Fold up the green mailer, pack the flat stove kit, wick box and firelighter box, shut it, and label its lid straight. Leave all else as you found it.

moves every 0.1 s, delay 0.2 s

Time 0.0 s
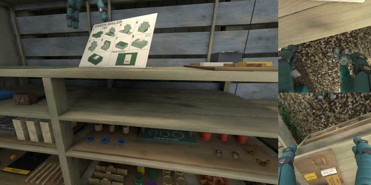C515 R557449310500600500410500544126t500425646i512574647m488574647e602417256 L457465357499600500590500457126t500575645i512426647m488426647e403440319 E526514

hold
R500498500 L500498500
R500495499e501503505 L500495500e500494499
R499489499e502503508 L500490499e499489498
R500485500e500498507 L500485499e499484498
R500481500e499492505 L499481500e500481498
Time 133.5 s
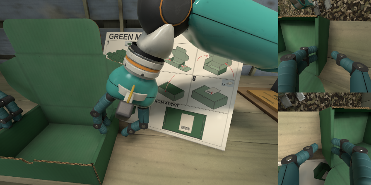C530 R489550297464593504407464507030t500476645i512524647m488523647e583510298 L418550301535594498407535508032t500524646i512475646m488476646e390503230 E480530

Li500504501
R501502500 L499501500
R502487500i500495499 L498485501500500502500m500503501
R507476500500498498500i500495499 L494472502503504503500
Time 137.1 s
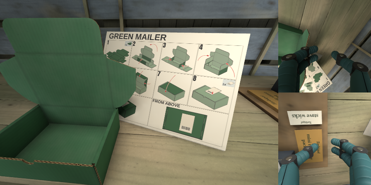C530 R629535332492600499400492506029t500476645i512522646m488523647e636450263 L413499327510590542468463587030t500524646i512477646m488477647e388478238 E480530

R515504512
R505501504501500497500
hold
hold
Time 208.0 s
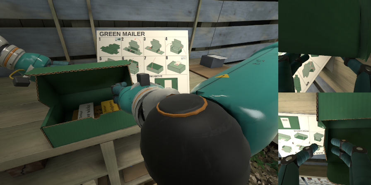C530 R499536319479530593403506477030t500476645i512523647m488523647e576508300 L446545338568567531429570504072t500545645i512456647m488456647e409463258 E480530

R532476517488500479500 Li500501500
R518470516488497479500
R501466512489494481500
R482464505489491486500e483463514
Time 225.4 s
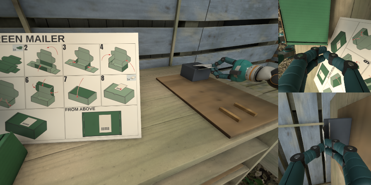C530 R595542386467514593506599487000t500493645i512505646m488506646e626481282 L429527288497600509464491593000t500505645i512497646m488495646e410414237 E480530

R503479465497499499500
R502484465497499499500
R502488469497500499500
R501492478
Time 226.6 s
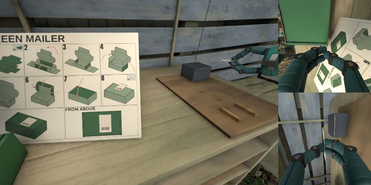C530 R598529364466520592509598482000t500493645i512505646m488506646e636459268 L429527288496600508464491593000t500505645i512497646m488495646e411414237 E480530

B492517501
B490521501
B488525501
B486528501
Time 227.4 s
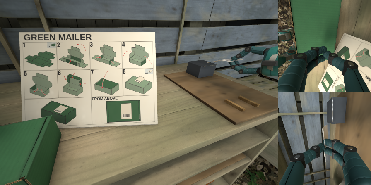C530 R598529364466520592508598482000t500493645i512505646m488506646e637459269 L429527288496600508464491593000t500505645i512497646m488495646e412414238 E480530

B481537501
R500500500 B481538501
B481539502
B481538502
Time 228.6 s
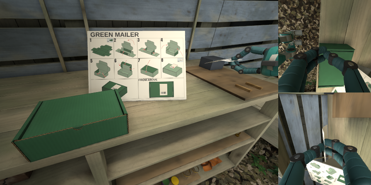C530 R598529365466520592509598482000t500493645i512505646m488506646e637459269 L429527288497600509464491593000t500505645i512497646m488495646e412414238 E480530

B493513500
B496509500
B498505500
hold
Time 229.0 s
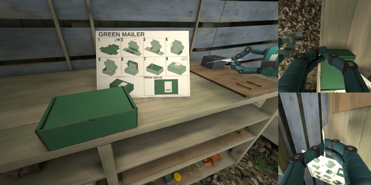C530 R598529365466520592509598482000t500493645i512505646m488506646e636459269 L429527288497600509464491593000t500505645i512497646m488495646e411414237 E480530

hold
hold
hold
hold
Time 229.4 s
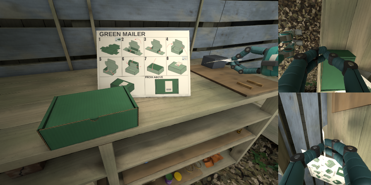C530 R598529365466520592508598482000t500493645i512505646m488506646e635459268 L429527288497600508464491593000t500505645i512497646m488495646e410414237 E480530

R488499486501500500500 L504500506e499505504
R475498472502500501500 L509501513e496510507
R467498463503500501500 L513501518e497515512
R462497461503500501500 L514501522e499516514
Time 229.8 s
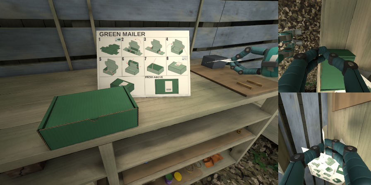C530 R594529361466519592508598483000t500493645i512505646m488506646e636459267 L430527290496600509464491593000t500505645i512497646m488495646e410414237 E480530

R457498463 L516501524e502517516
R453498468 L517501524e504517516
R449499474 L517502524499501500500
R446500479500499500500 L516502524
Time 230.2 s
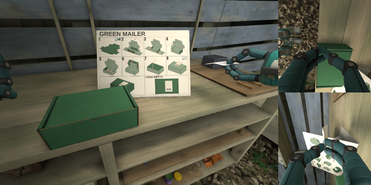C530 R578528345466516593507599486000t500493645i512505646m488506646e636458267 L436528299496600508464491593000t500505645i512497646m488495646e410421243 E480530

R445501483499499500500 L516502524500500499500
R444500486499499500500 L516501524
R444500487498500499500e477536529 L517501523
R445501487497500499500e470537531 L517501523500500500500
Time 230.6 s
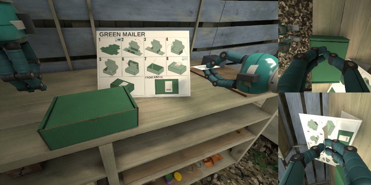C530 R555528336466517592507599485000t500493645i512505646m488506646e633469273 L443529309497600507464492593000t500505645i512497646m488495646e415427250 E480530

R445502487497500499500e465538530 L516501524
R446502487497500499500e460539527 L515502524500501500500
R447502486497499499500e456537525 L516501524
R448504486496499499500e452534522 L517502524
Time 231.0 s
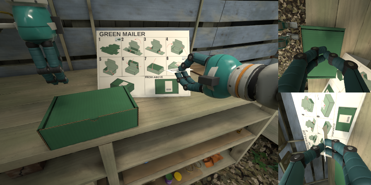C530 R531529331466521592508598481000t500493645i512505646m488506646e621486286 L450529319497600507464492593000t500505645i512497646m488495646e421432257 E480530

R449504486496500498500e448531519 L516502524
R449502487497500498500e446527515 L516498525500500500500
R450505486496500498500e445524511 L516503523
R451505486495500499500e445521508 L516503522
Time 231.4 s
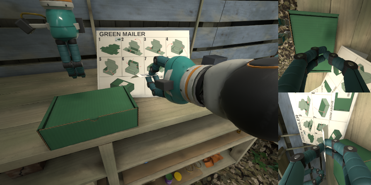C530 R509530325467526591511596476000t500493645i512505646m488506646e600500295 L457529330497600507465492593000t500505645i512497646m488495646e430439263 E480530

R451503486495500499500 L512500518
R451504486495500498500 L509501512
R455503487496500498500 L505500507
R463503489497500499500
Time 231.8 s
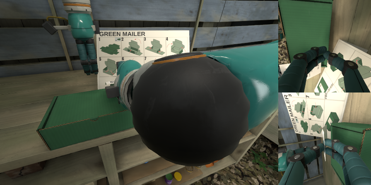C530 R487532319468533589513594469000t500493645i512505646m488506646e576509299 L463530338497600506465494593000t500505645i512497646m488495646e439447268 E480530

R479502494
hold
hold
hold
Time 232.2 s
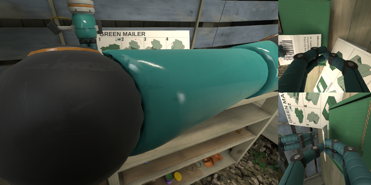C530 R475533315469537587514593466000t500493645i512505646m488506646e560513298 L464530339497600506465493593000t500505645i512497646m488495646e442449269 E480530

hold
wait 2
R501501500i500492497
hold
hold
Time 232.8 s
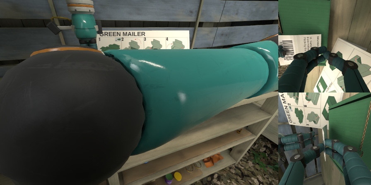C530 R475533315468537587514593466000t500493645i512505646m488506646e560513298 L464530339497600506465493593000t500505645i512497646m488495646e441449269 E480530

hold
R500509500 L501511498
R500517500499500500500 L502523496
R500521500 L502530495
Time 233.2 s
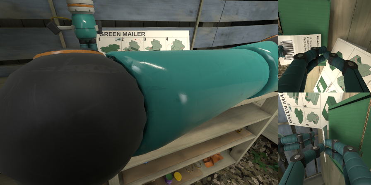C530 R475533315468537587514593466000t500493645i512506647m488506646e560513298 L464530339497600506465493593000t500505645i512497646m488495646e441449269 E480530

R500517500500500500500 L502528496
R500511500 L501524497
L501521498
L500517499
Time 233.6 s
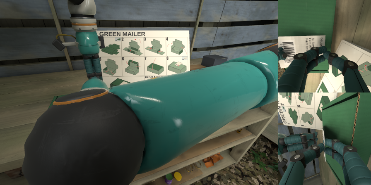C530 R475541315468538587514593465000t500493645i512506647m488506646e561516296 L465541338497600506465493593000t500505645i512497646m488495646e441454269 E480530

L500516499
L500511500500501500500
L500510499t500495498i500504499m500504499
Lt500490495i500508497m500507497
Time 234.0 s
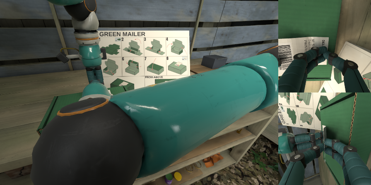C530 R475542316468537587514593465000t500493645i512506647m488506646e561516296 L465547337497600507464493593000t500505645i512497646m488496646e442458270 E480530

R500499499 Lt500489495m500507497
Ri500490495 L500508499t500490495i500508497
R500498499498500499500 L500499498
R500497500496500499500 L501490497498500499500
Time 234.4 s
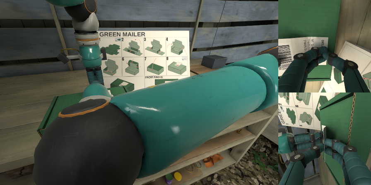C530 R475543315468538587514593465000t500493645i512506647m488506646e561517296 L465547338497600507465492593000t500504644i512498645m488497645e442459270 E480530

R500496501495500498500 L502483495496500498500
R500497501493500497500 L503483493494500498500
R500499500491500497500 L505494486494500498500
R500500500491500497500 L506504483494500498500
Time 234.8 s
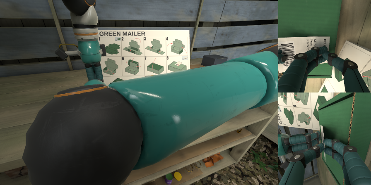C530 R475542315469543585515590460000t500493645i512505646m488506646e561516296 L465544336498600504465496594000t500504644i512498646m488497645e441456270 E480530

R500503500489500496500 L504510487
R500505500488500495500 L502513494
R500505502489500496500 L501512498
R499505503491500496500 L500511500t500496499i500503499m500502500
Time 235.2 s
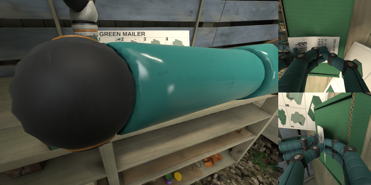C530 R475542315472556578520583448000t500493645i512505646m488506646e561514297 L468544330501600496465504594000t500504644i512498646m488497645e440456270 E480530

R499503502494500498500 L500512500t500500501i500501500m500499501
L500515500t500499499i500502499m500501500
L500515499t500494497i500506498m500505498
L500515499t500491496i500508497m500507497
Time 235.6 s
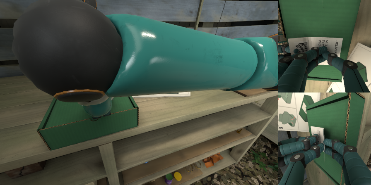C530 R475544316475567570524574438000t500493645i512505646m488506646e560513298 L468548330501600497465503594000t500503644i512498646m488497645e440458270 E480530

Lt500491496i500508497
hold
hold
hold
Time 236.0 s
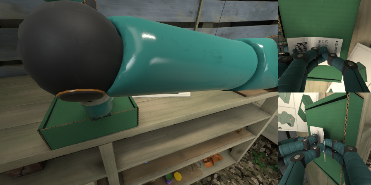C530 R475545316475567570524574437000t500493645i512506646m488506646e560513298 L468548331501600497465503594000t500503643i512498645m488497645e440459270 E480530

R499498503
R499497504
hold
hold
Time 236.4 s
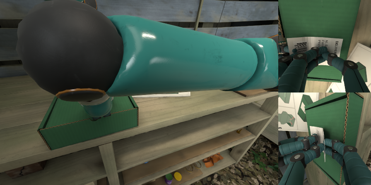C530 R475545316475567570524574437000t500493645i512506646m488506646e560513298 L468548331501600497465503593000t500503643i512498645m488497645e440459270 E480530

hold
R499499503t500507497i500494498m500495498
R499498504t500501500i500499500m500499500
R499498503t500499500i500501500m500501500
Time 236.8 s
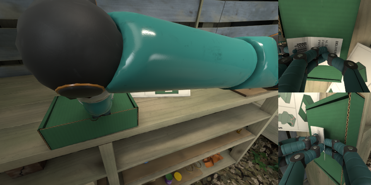C530 R475544316475567570524574437000t500493645i512506646m488506646e560513298 L468548331501600497465503593000t500503643i512498645m488497645e440459270 E480530

R500498501t500498500i500503500m500502500
R501498497t500497499i500504499m500503499
R503497493t500494500i500508500m500507500
R504497489t500487500i500517500m500515500
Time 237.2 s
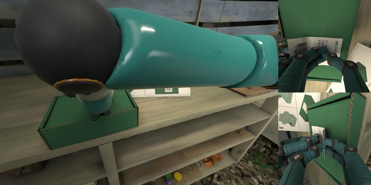C530 R475543316475567570524574437000t500491645i512507647m488508646e560513299 L468548331501600497465503593000t500503643i512498645m488497645e440459270 E480530

R506496484i500517499m500515500
R507495481i500514497m500513499
R507494482i500511497m500504500
Rm500498501
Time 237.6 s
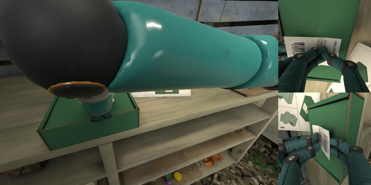C530 R476542313474566570523575438022t500480645i512519648m488521646e560513298 L468548330501600496465504594000t500502643i512498645m488497645e441458270 E480530

R501498496i500499500
Ri500495501m500497500
Ri500494501
R499501502
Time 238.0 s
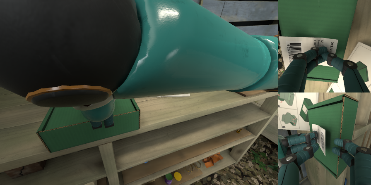C530 R478540308474567570524574438031t500478645i512528645m488524647e560514298 L468548330501600497465503594000t500502643i512498644m488497645e440459270 E480530

hold
R498501502
R498502502
hold
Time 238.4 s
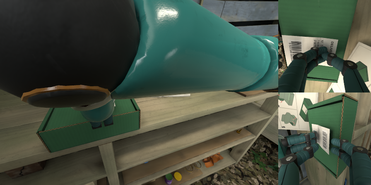C530 R478541308475567570524574437028t500478645i512523646m488522647e559514298 L468548330501600497465503594000t500502643i512498644m488497645e440459270 E480530

hold
hold
R513497503t500491500i500508500m500508500
R528493505500499500500t500488500i500511500m500511500 L497514499
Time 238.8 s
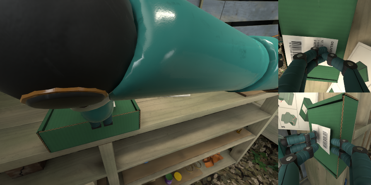C530 R477541308475567570524574437027t500478645i512523646m488522647e559514298 L468548330501600497465503594000t500502643i512498644m488497645e440459270 E480530

R539491509500496500500i500509500 L499512496502501501500
R543492512500491500500 L502510491504502502500
R544493517500486499500 L504508486504502502500
R544494519500481499500 L506507482503502501500e499483497
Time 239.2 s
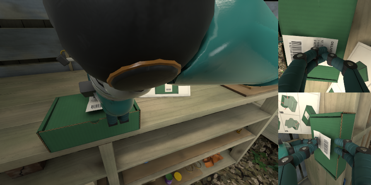C530 R487538310473567569525574438047t500467645i512531647m488531647e571511299 L468548330500600498465502594000t500502643i512498644m488497644e440457270 E480530

R544495520499479500500 L508507478
R543495519499479500500 L508507476
R537496517500481500500 L508508475
R528497514500485501500 L506508477
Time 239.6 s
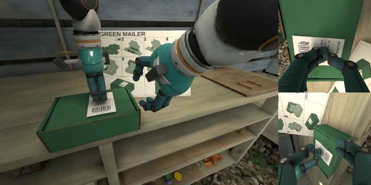C530 R506535317457567560541574447050t500466645i512533646m488533647e605495296 L471548324498600505468495594000t500504644i512500645m488498645e439449268 E480530

R515498508 L504507485
R505500503
R500502501499499500500 L500507496
hold
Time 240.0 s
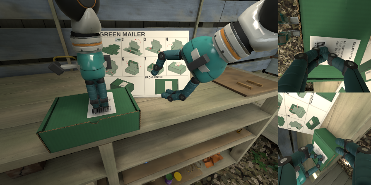C530 R518533322445567550551574456050t500466645i512533646m488533647e622477286 L473548317498600505468495594000t500503643i512500645m488498645e438444267 E480530

R500501500500500500500
hold
hold
Lt500493497m500504498
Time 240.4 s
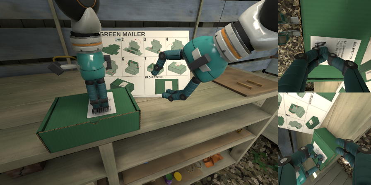C530 R518534322444567549551574456050t500466645i512533646m488533647e623477286 L473548317499600505468495594000t500503643i512500645m488498645e438444267 E480530

Lt500497499i500503500m500501500
R500501499 Lt500498500i500502500m500501500
R501501498 Li500501500
Li500501499
Lt500496498i500502499m500502499
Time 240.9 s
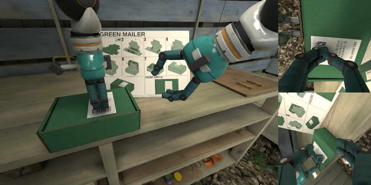C530 R518534322444567549551574456050t500466645i512533646m488533647e623477286 L473548317499600505468495594000t500504644i512500645m488497645e438444267 E480530

R500501501 Lt500495498m500503499
Lt500497499m500501499
L500507494m500501500
L499507486
L496508483i500501500
L488507489i500502499m500501499
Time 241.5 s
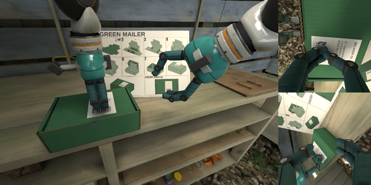C530 R518534322444567549551574456050t500466645i512533646m488533647e623477285 L474548316499600505468495594000t500505644i512499645m488497645e438444267 E480530

L483507503t500495498m500502499
L482506522t500495498i500503499
L483506537t500495498i500504499m500504499
L485506544t500494497i500505498m500504498
